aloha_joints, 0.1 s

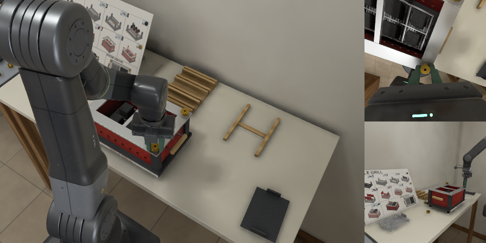R joints -17 17 121 0 42 170, 351 23 155, 0 0 -100, 45 -89 0, 25. Torso joints 533. Base. Camera -95 -343 984, 53 33 -78, 55 -84 2
[-0.302, 0.301, 2.104, 0.002, 0.739, 2.971, 0.22, 0.533, 0.000, 0.000, 0.000]

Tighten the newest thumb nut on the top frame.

[-0.301, 0.303, 2.103, 0.000, 0.738, 2.968, 0.40, 0.533, 0.000, 0.000, 0.000]
